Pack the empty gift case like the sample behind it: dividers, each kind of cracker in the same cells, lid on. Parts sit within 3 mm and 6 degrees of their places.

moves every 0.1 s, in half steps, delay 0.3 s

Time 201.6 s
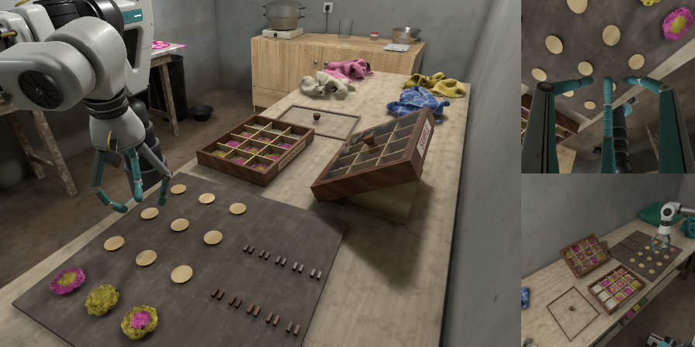C533 R442593368497598518403492525061t500460700i534520699m527485666e356525366

R469512374508504503500e533494493
R472522393506504503500e540494492
R481534426
R488538462
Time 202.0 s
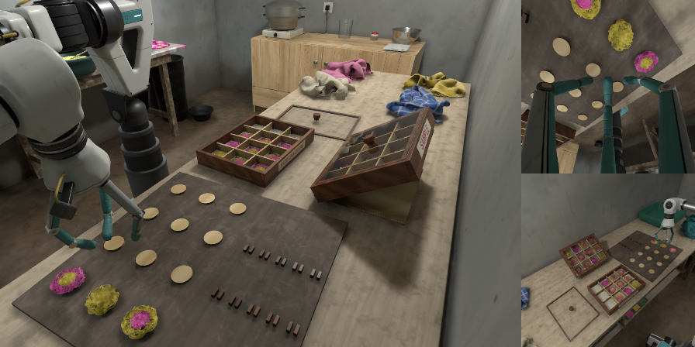C533 R435594344495597526404488527061t500460700i534520699m527485666e359525365

R494528487
hold
R500504502
hold
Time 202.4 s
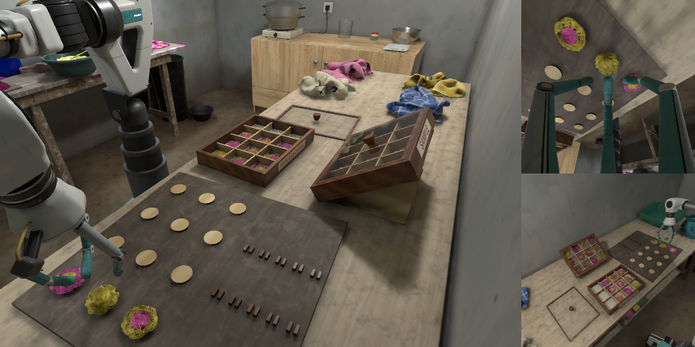C533 R433600334494596527405486528061t500460700i534520699m527485666e362525364

hold
hold
hold
R499496504
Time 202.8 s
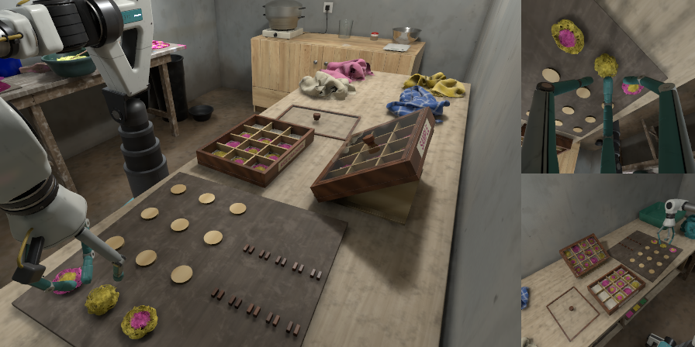C533 R433601334494596527405486528061t500460700i534520699m527485666e362525364

R499494506
R501494508
hold
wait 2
Rt500498500i502501500
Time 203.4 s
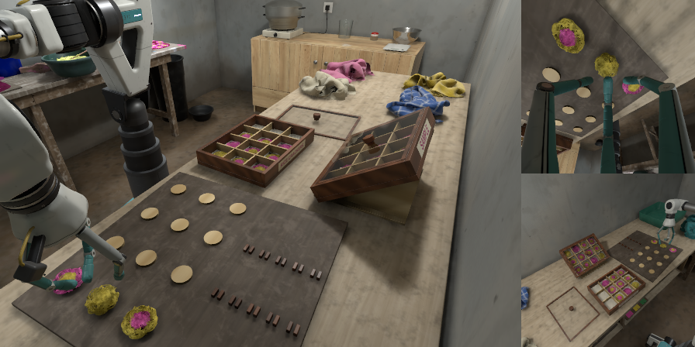C533 R433600334494596526405486528061t500460700i534520699m527485666e362525364

hold
Rt500498500
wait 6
R501504494
R505512483
R508524475
R510530471
